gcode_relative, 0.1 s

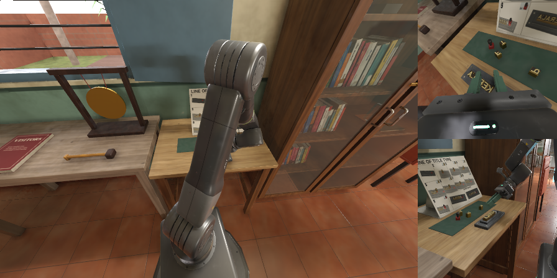R 430 -197 77, 56 56 -62, 54 -81 -24, 27. Camera -88 -22 619, 72 -18 -67, -25 -97 0

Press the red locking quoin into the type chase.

G91 G1 X6.6 Y6.4 Z-0.7 A0.1 B1.6 C-7.8 S27.2
